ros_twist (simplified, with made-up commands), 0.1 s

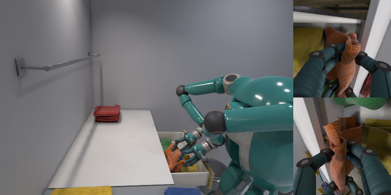R 347 -186 761, 77 12 -62, -63 2 -78, 5, tips 0 -19 145, 12 3 147, -12 4 147. L 346 -79 762, 78 -1 -62, 62 4 78, 6, tips 0 24 145, 12 1 145, -12 1 146. Base. Camera 668 642 1356, -13 -95 -29, -99 12 6

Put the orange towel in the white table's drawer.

right_twist: {linear: {x: -0.077, y: -0.001, z: -0.025}, angular: {x: -0.02, y: 0.23, z: -0.04}}
right_gripper: {position: 0.000}
right_thumb: {thumb_x: 0.000, thumb_y: 0.000, thumb_z: 0.000}
right_index: {index_x: 0.000, index_y: 0.000, index_z: 0.000}
right_middle: {middle_x: 0.000, middle_y: 0.000, middle_z: 0.000}
left_twist: {linear: {x: -0.070, y: 0.001, z: -0.030}, angular: {x: 0.00, y: 0.27, z: -0.07}}
left_gripper: {position: 0.000}
left_thumb: {thumb_x: 0.000, thumb_y: 0.000, thumb_z: 0.000}
left_index: {index_x: 0.000, index_y: 0.000, index_z: 0.000}
left_middle: {middle_x: 0.000, middle_y: 0.000, middle_z: 0.000}
cmd_vel: {linear: {x: 0.000, y: 0.000}, angular: {z: 0.00}}
